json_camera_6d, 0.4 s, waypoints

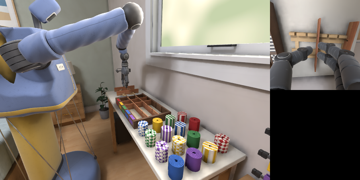R -87 -46 1207, 1 93 37, -32 -34 88, 12, tips 0 -18 176, 15 17 178, -15 17 178. Base. Camera 434, -3 -95 -31
{"arm": {"position": [-0.087, -0.046, 1.207], "rotation": [-0.947, 0.129, -0.296, -0.322, -0.344, 0.882], "gripper": 0.012, "thumb": [0.000, -0.018, 0.176], "index": [0.015, 0.017, 0.178], "middle": [-0.015, 0.017, 0.178]}, "base": [0.000, 0.000, 0.000]}

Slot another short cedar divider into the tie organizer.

{"arm": {"position": [-0.091, -0.046, 1.217], "rotation": [-0.947, 0.131, -0.294, -0.322, -0.351, 0.880], "gripper": 0.011, "thumb": [0.000, -0.017, 0.176], "index": [0.015, 0.015, 0.177], "middle": [-0.015, 0.016, 0.178]}, "base": [0.000, 0.000, 0.000]}
